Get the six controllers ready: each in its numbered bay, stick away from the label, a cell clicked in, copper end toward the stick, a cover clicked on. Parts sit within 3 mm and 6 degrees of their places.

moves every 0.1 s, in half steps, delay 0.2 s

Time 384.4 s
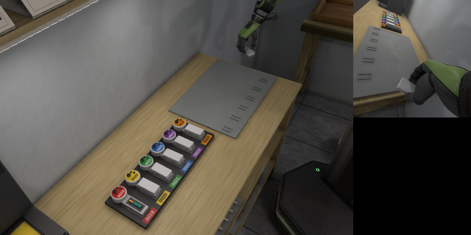C544 R577704579510599494407507464028t516525624i524568625m507568625r490542556e629598566

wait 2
B500500503
B500500513
B500500529
R497498497 B500500544
R496498495 B500500555
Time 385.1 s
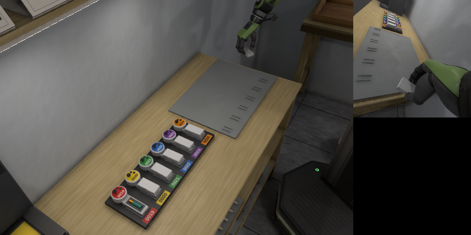C544 R574704577510599494408507462028t516525624i524568625m507568625r490542556e628598566

R496498495502500499500 B500500564
B500500570
B500500572
B500500571
B500500567
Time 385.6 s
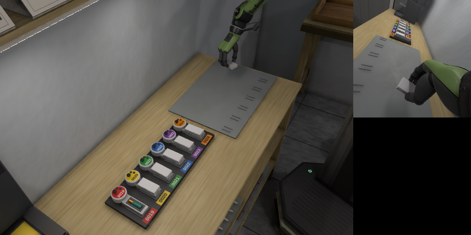C544 R551704552511599497418508444028t516525624i524568625m507568625r490542556e605598552

B500500560
B500500549
R503500501 B500500536
B500500521
R501500504 B501500508
